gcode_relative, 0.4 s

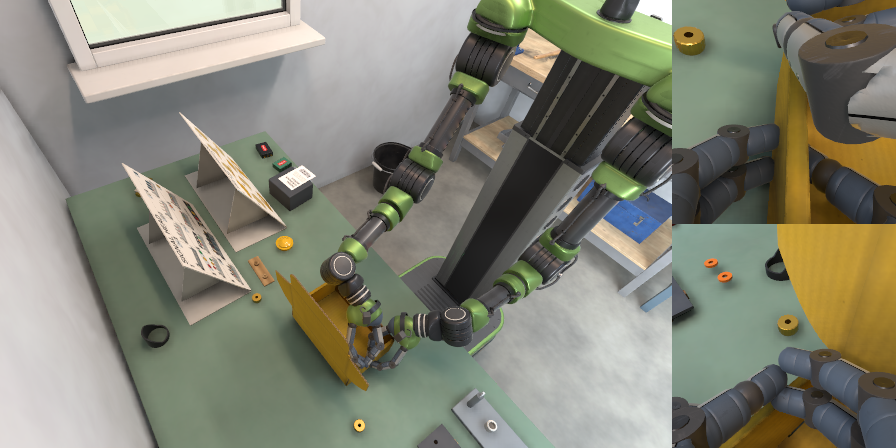R 701 139 900, 48 69 -55, 83 -56 1, 0, tips 0 -7 144, 12 6 145, -12 -2 141. L 658 136 842, 79 -4 -61, 4 -99 12, 3, tips 0 11 143, 12 -9 144, -12 -11 144. Base. Camera 1017 339 1829, -42 -49 -76, -81 58 8

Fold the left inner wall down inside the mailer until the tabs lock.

T1 G91 G1 X0.3 Y0.1 Z-0.7 A0.0 B0.0 C0.0 S0.5
T1 M100 (middle) 0.0 1.0 0.2
T2 G91 G1 X-0.1 Y-0.3 Z-0.1 A0.0 B0.0 C0.0 S0.2
